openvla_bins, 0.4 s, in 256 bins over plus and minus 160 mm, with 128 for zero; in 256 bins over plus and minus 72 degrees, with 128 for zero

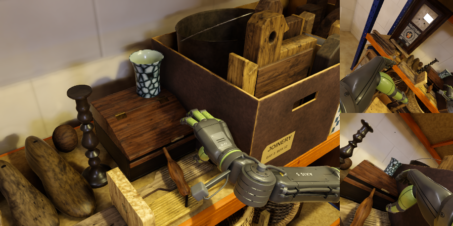R 53 65 788, -33 13 94, -28 -96 4, 80, tips 15 -1 124, 21 94 126, 4 94 125, -12 95 122, -27 92 108. L -53 347 240, 12 -29 95, 99 -5 -14, 96, tips 15 12 123, 21 -106 124, 4 -106 125, -13 -107 122, -28 -104 102. Camera 630, -2 -82 -57

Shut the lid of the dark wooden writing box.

146 125 77 127 124 125 213 128 128 128 128 128 128 128 128 128 128 128 128 128 128 128 128 128 128 128 128 128 255 128 128 128 128 128 128 128 128 128 128 128 128 128 128 128
